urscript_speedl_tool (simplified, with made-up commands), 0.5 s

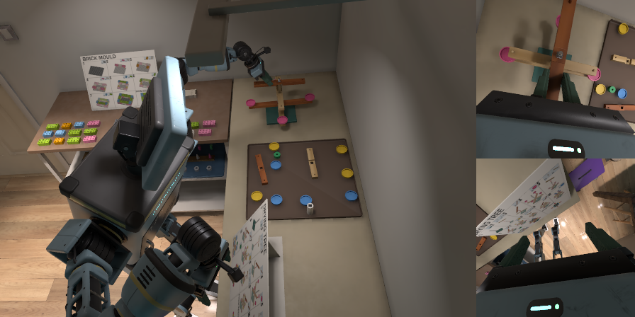R -164 871 367, 0 100 0, -40 0 -92, 110. L 17 1057 1391, 52 85 1, 1 1 -100, 25. Base. Camera 1274, -9 75 66, 99 12 0

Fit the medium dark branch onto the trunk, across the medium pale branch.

right: speedl(in_tool([0.000, 0.000, 0.000, 0.00, 0.00, 0.00]), a=5)
right: rq_move(0)
left: speedl(in_tool([-0.044, 0.001, 0.066, 0.00, 0.00, 0.00]), a=5)
left: rq_move(215)
set_base([0.000, 0.000, 0.000])
